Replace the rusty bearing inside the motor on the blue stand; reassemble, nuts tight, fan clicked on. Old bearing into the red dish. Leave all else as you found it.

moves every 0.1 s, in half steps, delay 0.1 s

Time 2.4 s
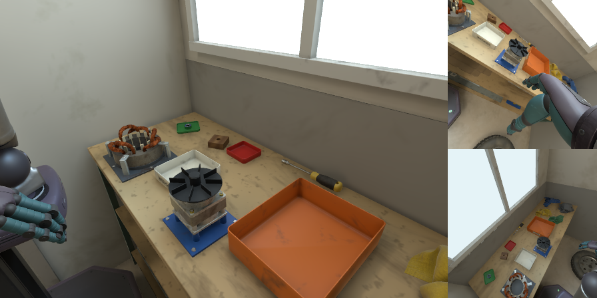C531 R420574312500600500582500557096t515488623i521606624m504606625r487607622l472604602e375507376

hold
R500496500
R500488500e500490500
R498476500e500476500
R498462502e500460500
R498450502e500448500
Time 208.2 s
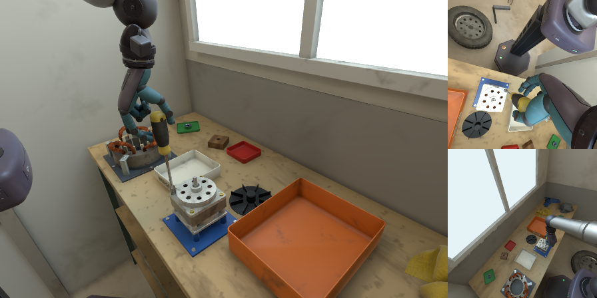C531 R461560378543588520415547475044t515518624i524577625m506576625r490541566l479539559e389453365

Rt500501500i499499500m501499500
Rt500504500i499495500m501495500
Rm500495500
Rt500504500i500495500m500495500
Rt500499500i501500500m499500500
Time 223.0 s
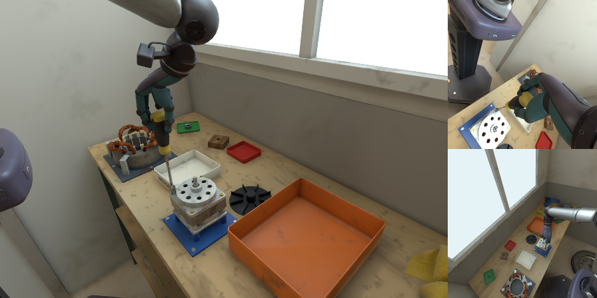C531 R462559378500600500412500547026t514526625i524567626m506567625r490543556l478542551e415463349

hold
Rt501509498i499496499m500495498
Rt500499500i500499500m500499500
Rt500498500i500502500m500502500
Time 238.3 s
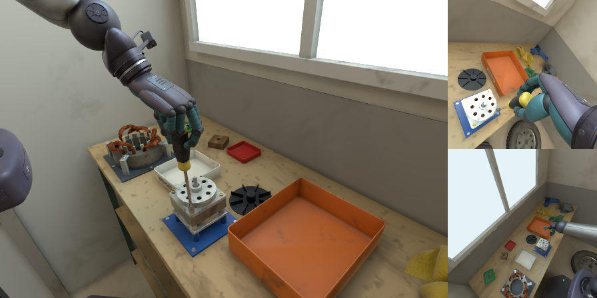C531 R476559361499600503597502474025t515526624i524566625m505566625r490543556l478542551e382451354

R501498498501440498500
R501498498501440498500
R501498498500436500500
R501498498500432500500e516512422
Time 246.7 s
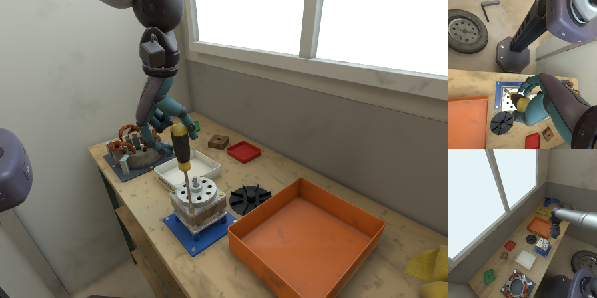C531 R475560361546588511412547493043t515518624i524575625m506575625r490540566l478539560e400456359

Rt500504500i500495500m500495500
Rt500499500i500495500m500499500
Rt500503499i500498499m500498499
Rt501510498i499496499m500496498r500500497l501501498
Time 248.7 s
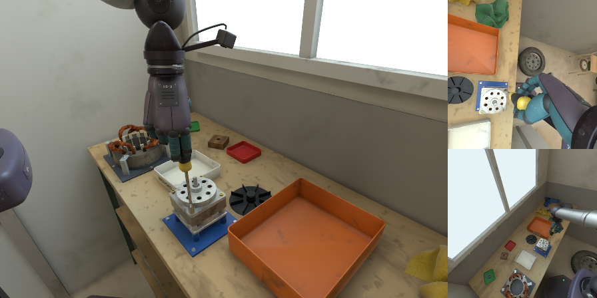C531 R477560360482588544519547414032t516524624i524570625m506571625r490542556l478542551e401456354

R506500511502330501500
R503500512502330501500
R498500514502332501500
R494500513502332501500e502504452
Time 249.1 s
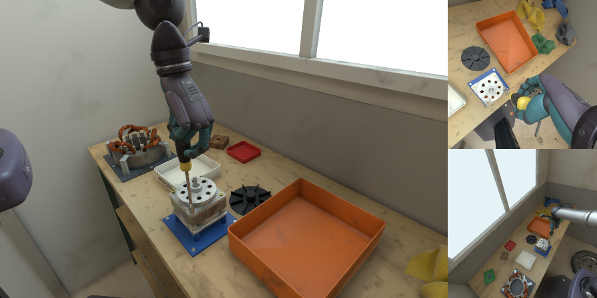C531 R477560360455588514579547460032t516524624i524570625m506571625r490542556l478542551e402456349

R490500513502330501500
R489500510502330501500
R487500509502330501500
R484500506501330503500
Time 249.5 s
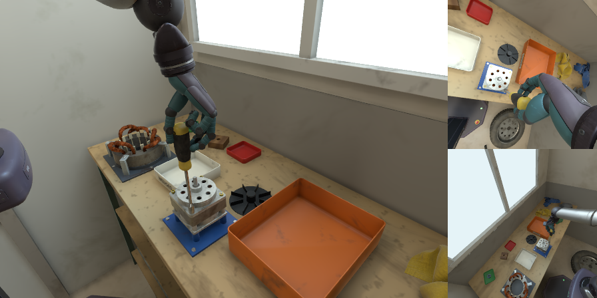C531 R477560361460588474581547535032t516524624i524570625m506571625r490542556l478542551e402457343

R483500503499330502500e510518439
R483500499499330502500e514522436
R485500495499330502500e515524434
R484498493499330502500e516526437
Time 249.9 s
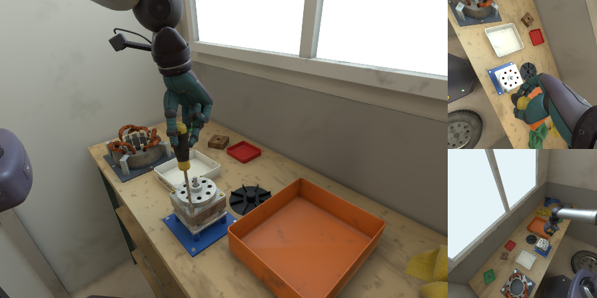C531 R476560362495588453525547585032t516524624i524570625m506571625r490542556l478542551e403459334

R487500490499330502500e517528439
R488500488500330500500e517530439
R491500485500330500500e518532442
R493498486498336499500e516532446
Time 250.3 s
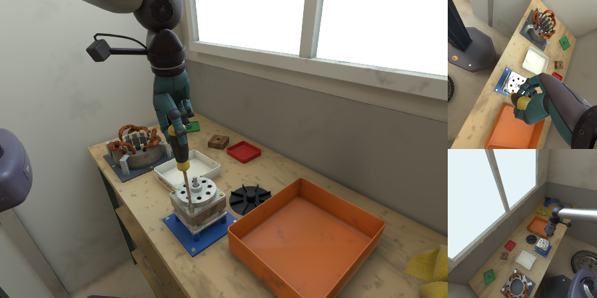C531 R475560361533588466450547573032t516524624i524570625m506571625r490542556l478542551e405463325

R496498485498356499500
R499498488498382499500
R500500491498424499500
R499500497498458499500
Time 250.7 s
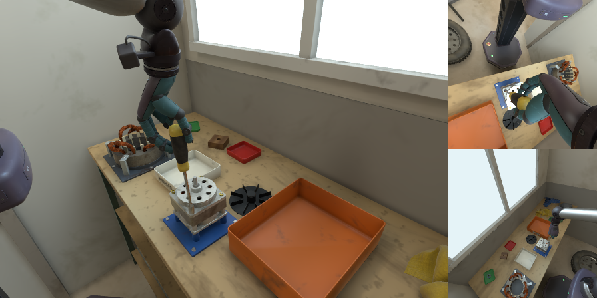C531 R475560360547588499413547516032t515524624i524570625m506571625r490542556l478542551e407468317

hold
hold
hold
hold
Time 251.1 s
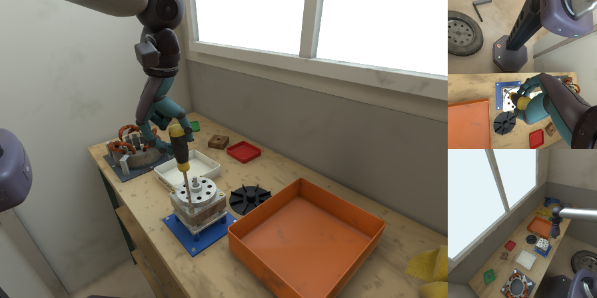C531 R475560360546588508411546500032t515524624i524570625m506571625r490542556l478542551e408469315

Rt499509498i499494499m500493498r500501500
Rt500503500i500498500m500498500r500501500
Rt500499500i500501500m500501500r500499500
Rt500497500i500503500m500504500r500499500
Rt500496500i500504500m500505500
hold
R498498499i500503500r500500501l500499501
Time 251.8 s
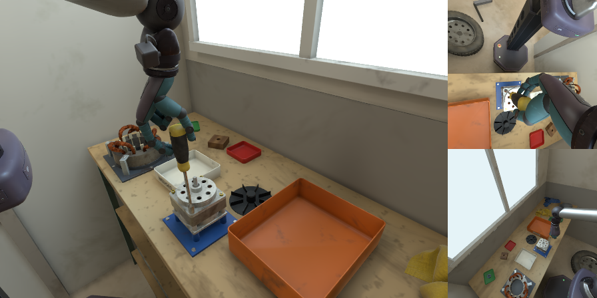C531 R475560360547588507412547500040t515520624i524574626m506575626r490542556l478542551e408469316

Rt500498500r500498503
Rr500499506l501498505
Rl501499504
R497498501500506500500t500499500r500500503
R498496504500528500500r500500502l501499503
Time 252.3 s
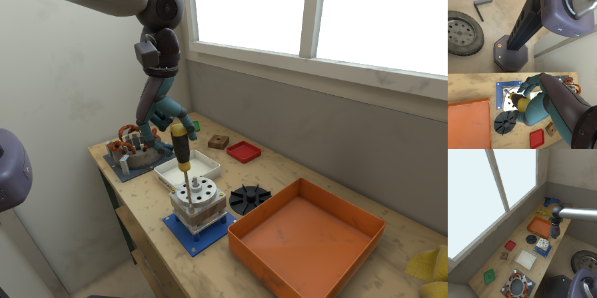C531 R475560360547588507412547500043t515518624i524576626m506577626r490540561l478540554e408469316

R498494505500560500500r500500502
R500490509500600500500l500499503
R499490511500632500500r500500502
R503492512500654500500
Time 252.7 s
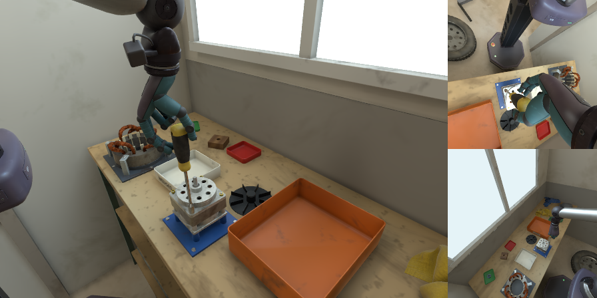C531 R475559361547588496414547520044t515518624i524576626m506577626r490541564l479539558e407467318

R506494511501664498500r500500502l500501501
R508496510501668498500
R510498507501668498500
R511498505500670500500e486478555
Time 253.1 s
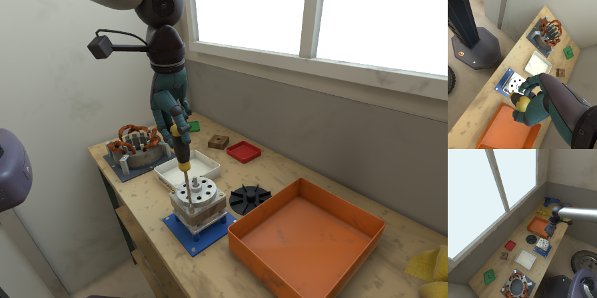C531 R476559361530588463456547576044t515518624i524576626m506577626r490540566l478539559e404462326

R513498501500670500500e489480554
R513498500501670498500e489482554
R512498497501670498500e489484554
R510498493501670498500
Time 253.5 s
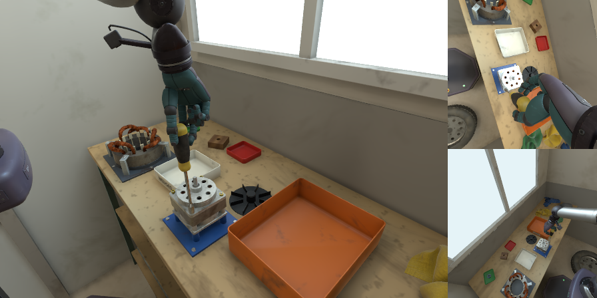C531 R476559361490588453530548582044t515518624i524576626m506577626r490541566l478539559e403459335

R507498490501670498500
R506498487499668497500
R504498486498668499500
R500498485498670499500
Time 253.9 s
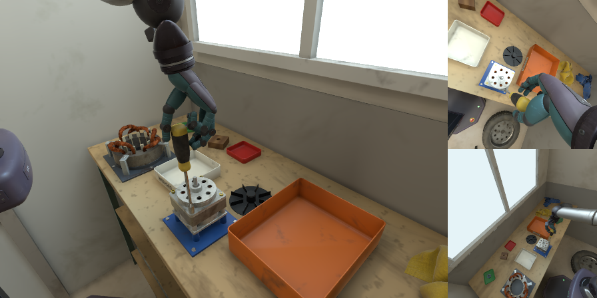C531 R477559361458588478583547529044t515518624i524576626m506577626r490541566l478539559e401457343

R499496484498670499500
R496498485498670499500e497496531
R493498486498670499500e499498526
R491498487498670499500
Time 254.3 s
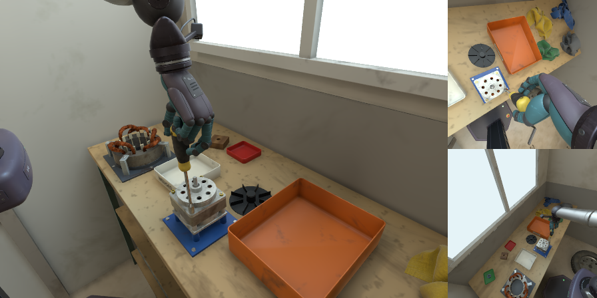C531 R477558360455588518575548455044t515518624i524576626m506577626r490541566l478539559e401456350

R487498490498670499500
R484498493500670500500
R482500496500670500500
R483500499500670500500
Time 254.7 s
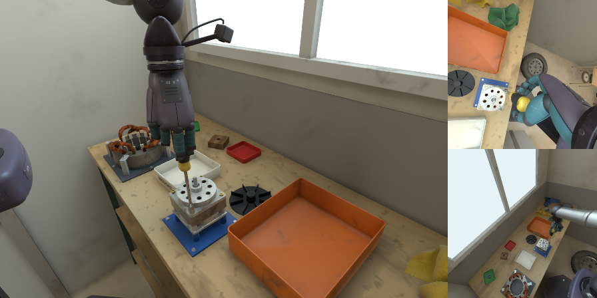C531 R476558360486588545513547413044t515518624i524576626m506577626r490541566l478539559e400456353

R484500501500670500500
R485502504500670500500e501500516
R488504508500664500500e503502512
R490506507499644502500
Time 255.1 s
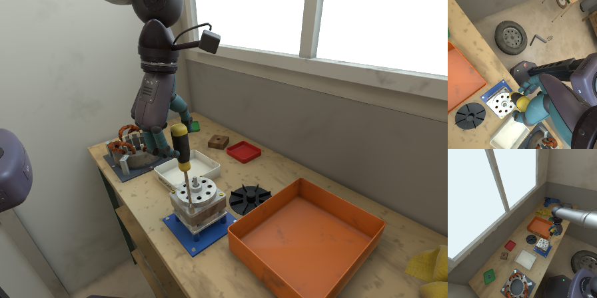C531 R476559360527588540441548435044t515518624i524576626m506577626r490541566l478539559e400456357

R492508507499616502500
R494506504500576500500
R495504502500542500500
hold
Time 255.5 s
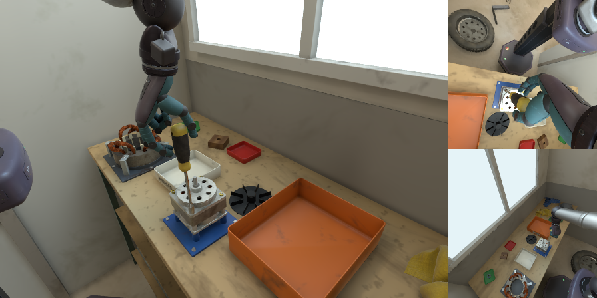C531 R476560361545588515413547485044t515518624i524576626m506577626r490541566l478539559e401456359

hold
hold
hold
Rt500505501i500494500m500494500
hold
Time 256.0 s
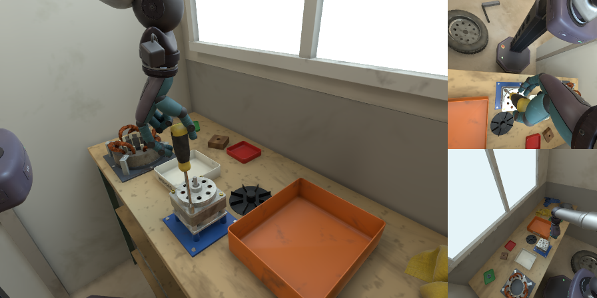C531 R475560361546588511412547492044t515518624i524576626m506577626r490541566l478539559e400456359

Rt500505500i500494500
Rt500501500i500494500m500497500
Rt500505499i499497499m500497499
Rt501512498i499495499m500494498r500500497l501500498
Rt501519496i499493498m500492497
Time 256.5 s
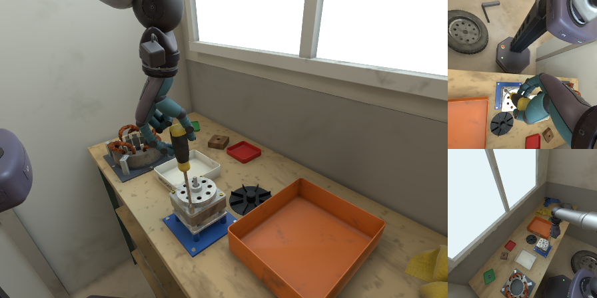C531 R475560360546588511412547492035t515521625i524570626m506571626r490541566l478539559e401456359

Rt501517496i499491498m500491497l501500497
Rm500490496r499500497
R501498498t500513496i498490497m500489496l500500498
R501498498501494498500r500500497l500500498
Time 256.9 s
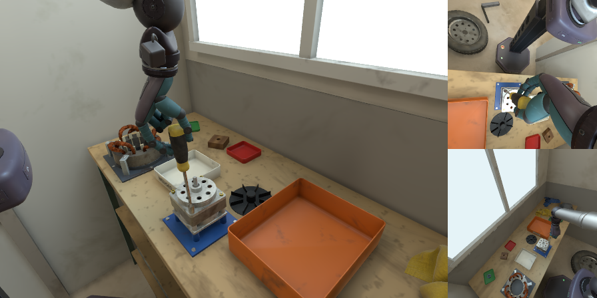C531 R475560361545588511412546492031t516526624i524570626m506572626r491540563l479539557e401456359

R502498496501472498500t500513497r500500497l500500498
R501498492501440498500
R504498491501400498500i499491498r500501497l500501498
R505498489501368498500
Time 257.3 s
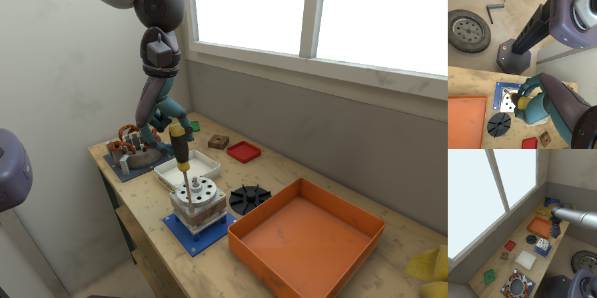C531 R475560360544589516413546483031t515525624i523570625m506572625r490540560l479539554e401456359

R509498491501346498500
R510498492501336498500r500501498l500501498
R513498495501332498500
R512498497501332498500e498498475
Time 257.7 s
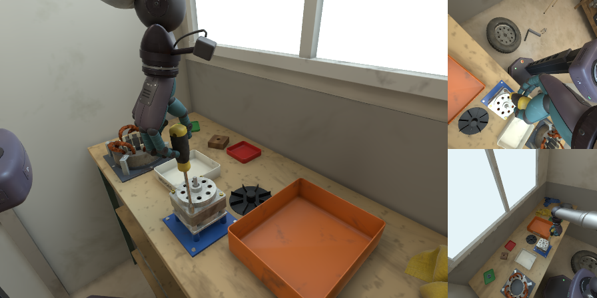C531 R476560360522588541446546430031t515525624i524570625m506572625r490541557l478541552e401456357

R513498501503330499500r499501499l500501499e498498471
R511498505503330499500
R509498509503330499500
R506498511503330499500
